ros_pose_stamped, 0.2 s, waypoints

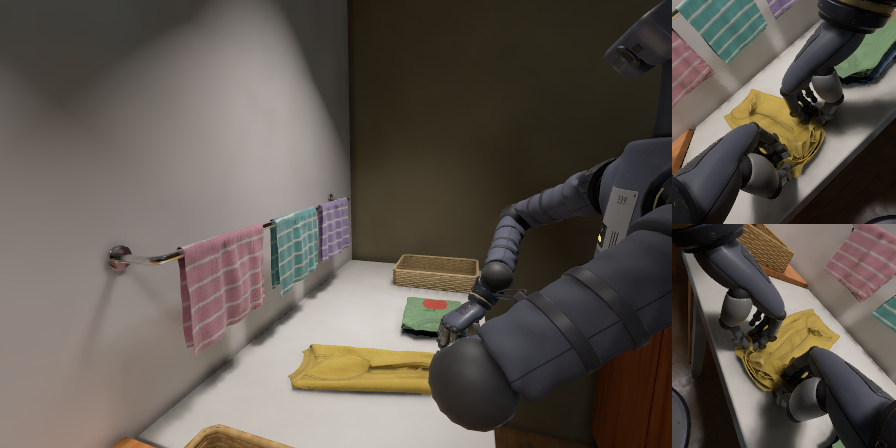R 361 -97 16, 0 10 -99, 76 64 7, 1, tips 17 46 119, 21 62 124, 4 62 124, -12 62 122, -28 63 110. L 333 -4 17, 6 -9 -99, -98 17 -8, 2, tips 17 -44 119, 21 -61 124, 4 -62 123, -12 -62 121, -28 -64 109. Base. Camera 313 712 492, 41 -89 -18, -91 -41 -3
right_pose: {position: {x: 0.3612, y: -0.0968, z: 0.0158}, orientation: {x: -0.421, y: -0.905, z: -0.048, w: 0.020}}
right_gripper: {position: 0.0013}
right_thumb: {thumb_x: 0.0168, thumb_y: 0.0456, thumb_z: 0.1189}
right_index: {index_x: 0.0207, index_y: 0.0617, index_z: 0.1244}
right_middle: {middle_x: 0.0037, middle_y: 0.0621, middle_z: 0.1237}
right_ring: {ring_x: -0.0124, ring_y: 0.0618, ring_z: 0.1220}
right_little: {little_x: -0.0275, little_y: 0.0630, little_z: 0.1095}
left_pose: {position: {x: 0.3335, y: -0.0042, z: 0.0165}, orientation: {x: 0.641, y: -0.766, z: 0.055, w: 0.006}}
left_gripper: {position: 0.0022}
left_thumb: {thumb_x: 0.0166, thumb_y: -0.0443, thumb_z: 0.1195}
left_index: {index_x: 0.0209, index_y: -0.0612, index_z: 0.1241}
left_middle: {middle_x: 0.0042, middle_y: -0.0617, middle_z: 0.1231}
left_ring: {ring_x: -0.0124, ring_y: -0.0619, ring_z: 0.1215}
left_little: {little_x: -0.0280, little_y: -0.0637, little_z: 0.1092}
base: {forward: 0.0000, left: 0.0000, turn_left: 0.000}

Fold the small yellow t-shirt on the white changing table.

right_pose: {position: {x: 0.3632, y: -0.0971, z: 0.0145}, orientation: {x: -0.422, y: -0.905, z: -0.046, w: 0.020}}
right_gripper: {position: 0.0000}
right_thumb: {thumb_x: 0.0178, thumb_y: 0.0591, thumb_z: 0.1133}
right_index: {index_x: 0.0202, index_y: 0.0481, index_z: 0.1197}
right_middle: {middle_x: 0.0043, middle_y: 0.0556, middle_z: 0.1222}
right_ring: {ring_x: -0.0124, ring_y: 0.0589, ring_z: 0.1220}
right_little: {little_x: -0.0275, little_y: 0.0613, little_z: 0.1095}
left_pose: {position: {x: 0.3348, y: -0.0033, z: 0.0144}, orientation: {x: 0.641, y: -0.765, z: 0.053, w: 0.007}}
left_gripper: {position: 0.0000}
left_thumb: {thumb_x: 0.0185, thumb_y: -0.0585, thumb_z: 0.1131}
left_index: {index_x: 0.0199, index_y: -0.0477, index_z: 0.1201}
left_middle: {middle_x: 0.0041, middle_y: -0.0558, middle_z: 0.1221}
left_ring: {ring_x: -0.0124, ring_y: -0.0590, ring_z: 0.1214}
left_little: {little_x: -0.0275, little_y: -0.0609, little_z: 0.1092}
